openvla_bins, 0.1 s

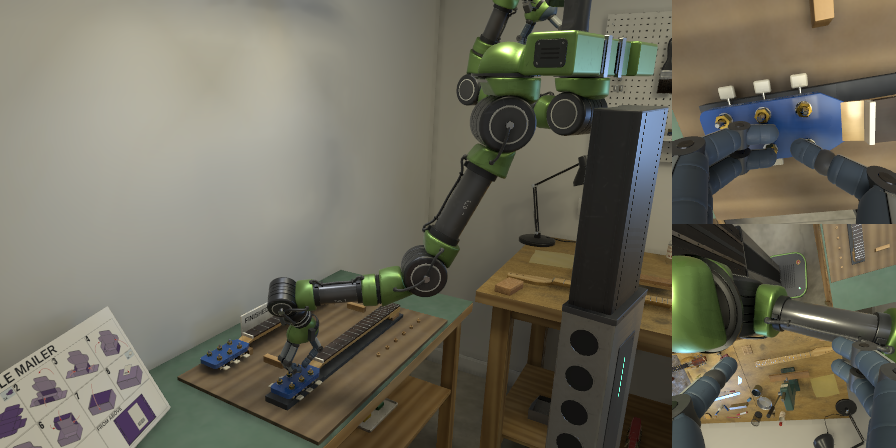R 601 -504 1538, 9 99 12, -72 -2 70, 90, tips 0 -54 146, 12 53 147, -12 53 147. L -94 382 1392, -8 96 28, 75 -13 65, 10, tips 0 14 129, 12 -13 131, -12 -13 130. Base. Camera 1672, 1 -96 -27

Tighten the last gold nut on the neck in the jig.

129 128 128 128 128 128 182 128 128 128 128 128 128 128 128 128 124 129 127 122 162 142 21 128 128 128 128 128 128 128 128 128 128 128 128
